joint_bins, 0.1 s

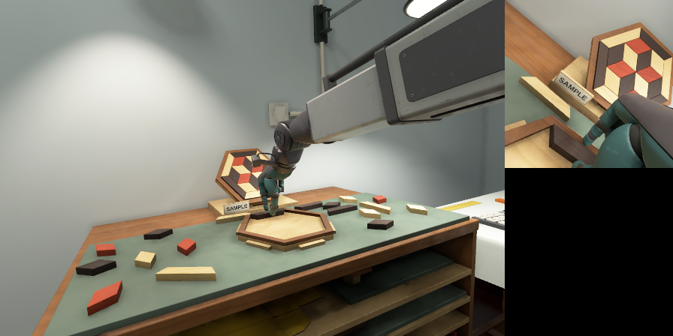R joints 8 78 134 -6 -38 10, 767 -94 878, 6 -1 -100, 97 -24 6, 6, tips 14 26 122, 16 63 122, 7 33 70, -7 29 64, -17 31 56. Torso joints 700. Base. Camera 223 323 1077, 82 -56 -13, -57 -82 -6

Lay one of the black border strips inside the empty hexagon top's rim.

124 130 132 123 126 136 53 128 126 128 128 131 128 128 129 130 128 128 128 128 128 132 128 128 128 128
